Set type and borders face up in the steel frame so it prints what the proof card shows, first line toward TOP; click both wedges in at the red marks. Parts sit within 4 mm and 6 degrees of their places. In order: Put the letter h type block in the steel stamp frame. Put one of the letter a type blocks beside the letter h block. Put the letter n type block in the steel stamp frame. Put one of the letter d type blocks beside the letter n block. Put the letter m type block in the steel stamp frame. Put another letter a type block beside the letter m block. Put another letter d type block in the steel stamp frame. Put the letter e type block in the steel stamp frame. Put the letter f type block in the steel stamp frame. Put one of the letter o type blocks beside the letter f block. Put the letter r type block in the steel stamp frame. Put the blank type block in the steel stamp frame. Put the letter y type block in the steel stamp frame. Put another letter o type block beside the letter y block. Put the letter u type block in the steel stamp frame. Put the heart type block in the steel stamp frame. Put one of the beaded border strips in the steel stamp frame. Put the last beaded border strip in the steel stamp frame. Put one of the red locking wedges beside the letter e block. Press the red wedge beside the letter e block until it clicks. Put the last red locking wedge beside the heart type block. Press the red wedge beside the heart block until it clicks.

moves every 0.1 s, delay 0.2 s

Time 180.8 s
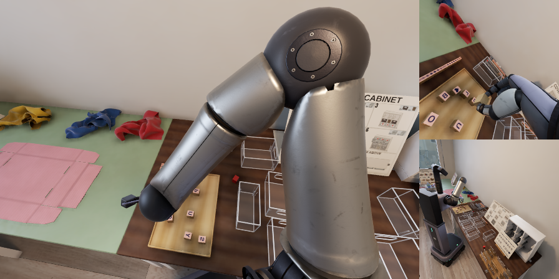C550 R476618304501600503519497598009t513523604i513553605m505537554r492535548e522520288 E480549

R530500582
R530500583
R530500583501499500500
R529499583501498500500
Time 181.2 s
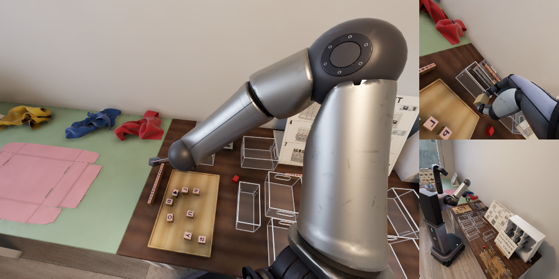C550 R485618329500600503517497598009t513523604i513553605m505538553r491536547e535523293 E480549

R529499582
R527501576
R524504567501499500500
R517514551
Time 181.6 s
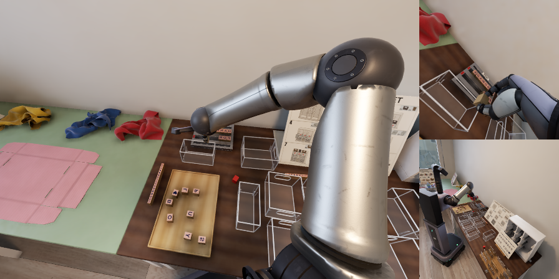C550 R495618355500600503516497599009t513523604i513553605m505538552r491536547e542530298 E480549

R511528532
R505541517
R501550506
R499548502
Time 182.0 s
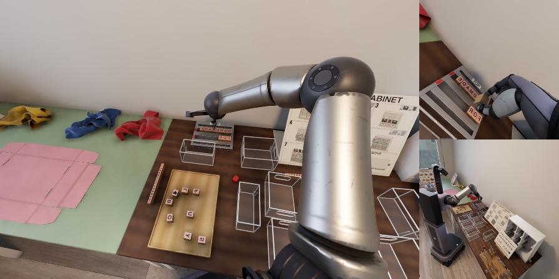C550 R502622374500600503515497599009t513523604i513553605m505538552r491536547e542538303 E480549

R498539500
R499525499
hold
hold
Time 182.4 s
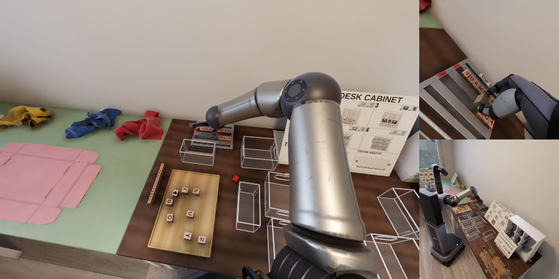C550 R502637376500600503515497599009t513523604i513553605m505538552r491536547e538546308 E480549

hold
R499500498
hold
hold
